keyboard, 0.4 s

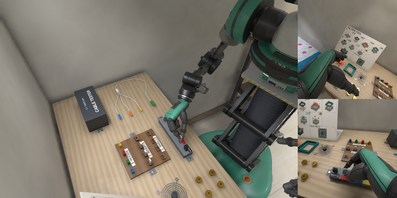R 106 676 442, 21 80 -56, -93 -2 -37, 0, tips 16 41 124, 17 53 125, 7 45 64, -10 42 57, -21 41 52. L 307 454 218, -77 60 24, 26 -4 96, 96, tips 15 12 123, 21 -106 124, 4 -106 125, -13 -107 122, -28 -104 102. Base. Camera 737, -2 73 69, 100 2 0

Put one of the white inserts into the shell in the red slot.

R> d1 f5 index 1 -1 -1 middle 0 0 -1 ring 0 1 -1 little 0 1 -2
